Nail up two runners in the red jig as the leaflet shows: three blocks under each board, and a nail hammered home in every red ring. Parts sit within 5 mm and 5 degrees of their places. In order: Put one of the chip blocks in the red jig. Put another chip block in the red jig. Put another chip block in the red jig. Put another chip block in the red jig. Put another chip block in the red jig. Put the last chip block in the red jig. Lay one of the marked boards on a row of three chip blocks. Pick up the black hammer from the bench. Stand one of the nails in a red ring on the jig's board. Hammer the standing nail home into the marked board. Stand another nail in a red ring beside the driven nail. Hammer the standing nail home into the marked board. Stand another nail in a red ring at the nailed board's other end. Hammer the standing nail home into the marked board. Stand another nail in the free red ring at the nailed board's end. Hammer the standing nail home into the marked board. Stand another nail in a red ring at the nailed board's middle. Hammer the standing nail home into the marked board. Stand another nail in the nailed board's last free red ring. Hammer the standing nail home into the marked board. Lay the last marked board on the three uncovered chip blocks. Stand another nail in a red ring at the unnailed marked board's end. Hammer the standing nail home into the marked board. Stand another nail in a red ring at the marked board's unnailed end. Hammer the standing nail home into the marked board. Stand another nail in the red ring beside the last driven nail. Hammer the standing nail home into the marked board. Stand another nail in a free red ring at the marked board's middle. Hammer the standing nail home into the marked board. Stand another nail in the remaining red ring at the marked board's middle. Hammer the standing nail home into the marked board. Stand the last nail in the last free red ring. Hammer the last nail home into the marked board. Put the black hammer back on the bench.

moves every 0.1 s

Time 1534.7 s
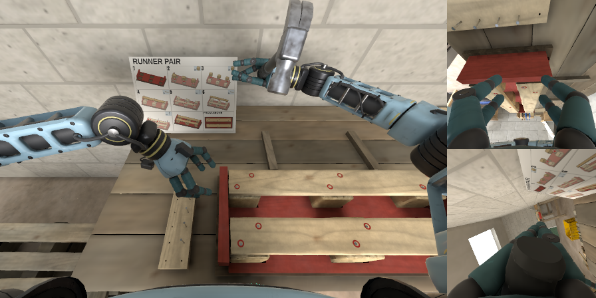C551 R510561373403494522489597477000t519522628i519532641m481511640r481489639e600551293 L487589301557582496507499600060t519538631i519462631m481462631r481538631e386547274 E500550

R477685483561506484500m500497499r500499500e467603497
R489583489528504492500i500447485r500501500e487546496
R506444500482500504500m500499500e513469501
R520338510449496513500i500443482r500502500e526411505
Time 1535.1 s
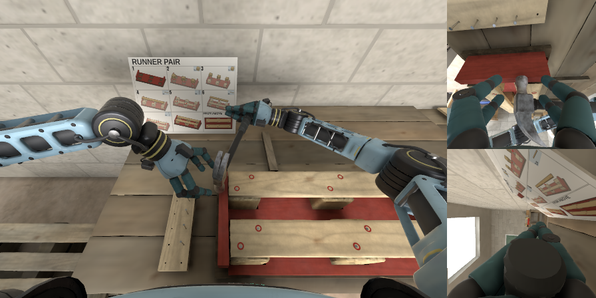C551 R508580371403494524494600499000t519522628i519531641m481515640r481489640e596570291 L488590300557582496507500600060t519538631i519462631m481462631r481538631e386547273 E500550

R525314512440494516500m500501501r500502500e514398503
R511413503469497508500i500454489m500486498r500501500e505453502
R493551491513501495500i500452488m500489499r500501500e497526500
R479662485550505485500i500449486e484589499
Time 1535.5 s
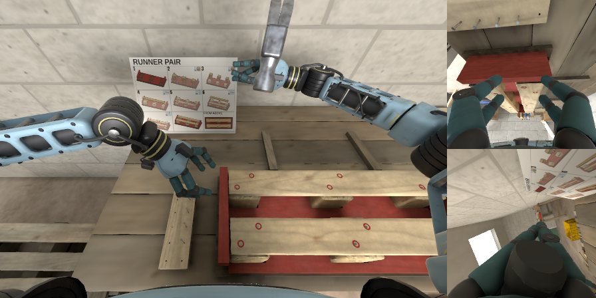C551 R510561373403494522489597477000t519522627i519532641m481510640r481489640e600552293 L488590301557582496507499600060t519538631i519462631m481462631r481538631e386547274 E500550

R477686483561505483500i500444484m500498500e467603496
R490583489528503492500i500442482m500501500e486547497
R505453500483500504500i500441481e511475501
R514417505471499505500i500439479m500501500r500505499e521449503
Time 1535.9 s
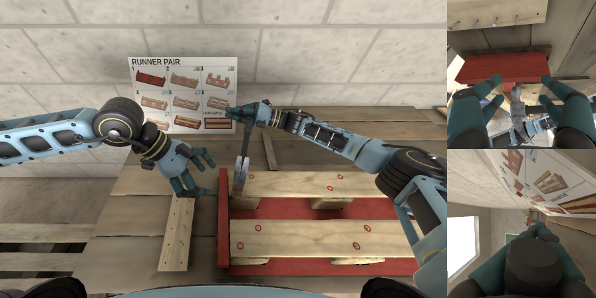C551 R507582370403494523494600500000t519521628i519531641m481514640r481488640e595570292 L487590301557582496507500600060t519538631i519462631m481462631r481538631e386547273 E500550

R514458506480500501500m500502500r500503499e509470503
R507503503i500440478e499491503
Ri500439478m500495499e497500503
R501502499497500499500m500492499
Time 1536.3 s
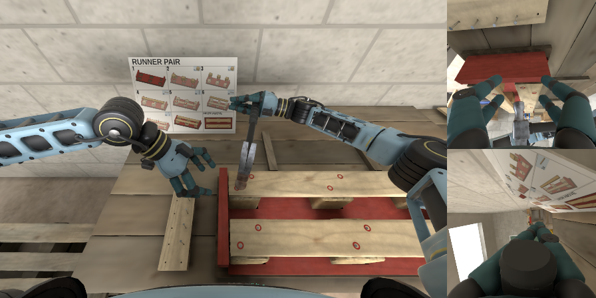C551 R510580372403497523495599492000t519521628i519530641m481519641r481490639e598564292 L487590301557582496507500600060t519538631i519462631m481462631r481538631e385547273 E500550

Ri500441480
Ri500440478m500490498
R500496499
R500483501495501502500m500488498
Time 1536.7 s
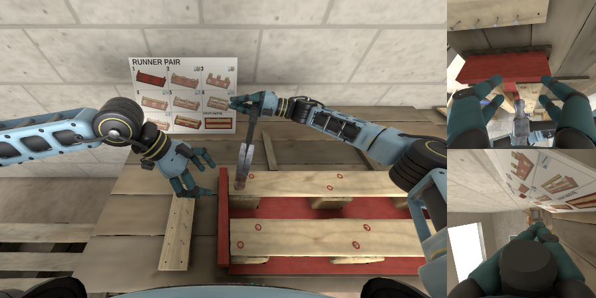C551 R510579372403497523495600492000t519521628i519530641m481516640r481490639e598563292 L487590301557582496507500600060t519538631i519462631m481462631r481538631e385547273 E500550

R500461503492501505500m500490498
R507405508474499510500m500489498e505456502
R513364510456497513500e500431505
R506432503475498506500m500488497e501463502
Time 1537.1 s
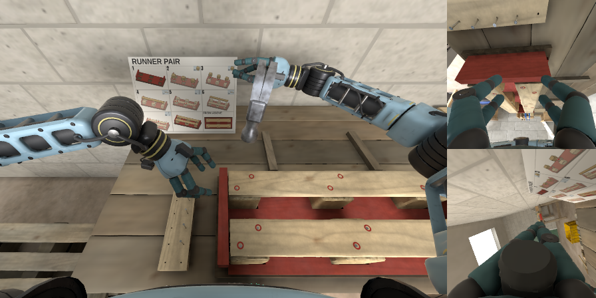C551 R513546375403492523484593467000t519521628i519530641m481513640r481490639e599552292 L487590301557582496507500600060t519538631i519462631m481462631r481538631e385547273 E500550

R492556492513502494500m500487497e495529502
R480664485547505485500m500487497e483588500
R477688484559506484500m500501501e466604496
R489584490526504492500m500506502r500500501e486548497
